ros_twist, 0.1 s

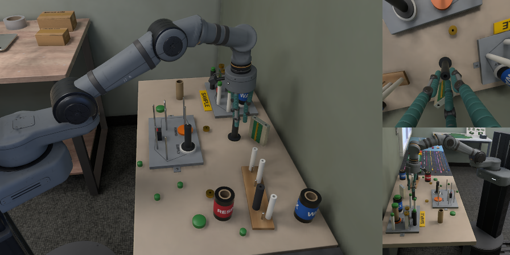R 700 -205 83, 6 -4 -100, 14 99 -3, 28. Base. Camera 11 -723 718, 52 58 -62, 75 -66 0

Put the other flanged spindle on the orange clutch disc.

twist: {linear: {x: -0.007, y: 0.005, z: 0.080}, angular: {x: 0.00, y: 0.00, z: 0.00}}
gripper: {position: 0.020}
cmd_vel: {linear: {x: 0.000, y: 0.000}, angular: {z: 0.00}}
